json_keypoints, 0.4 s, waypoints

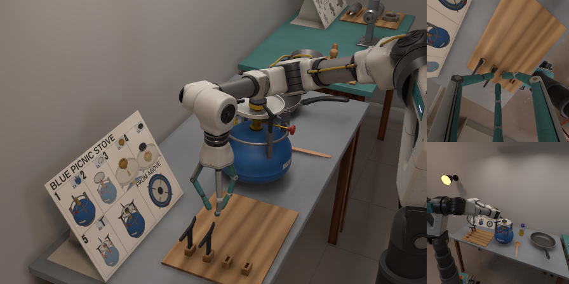R 467 -111 171, -1 0 -100, -97 23 1, 22, tips 0 -18 199, 15 9 199, -15 9 199. Base. Camera 309 1016 1089, 12 -84 -53, -99 -15 1
{"arm": {"points": [467.7, -111.3, 291.0, 487.3, -116.0, 170.9, 446.5, -106.4, 171.2], "thumb": [0.0, -17.6, 199.2], "index": [14.7, 9.2, 199.3], "middle": [-14.6, 8.8, 198.9]}, "base": [0.0, 0.0, 0.000]}

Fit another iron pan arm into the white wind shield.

{"arm": {"points": [475.1, -87.8, 256.1, 495.9, -92.6, 136.2, 455.2, -82.1, 136.1], "thumb": [0.0, -18.2, 199.2], "index": [13.9, 9.5, 199.3], "middle": [-14.5, 8.9, 198.8]}, "base": [0.0, 0.3, 0.000]}
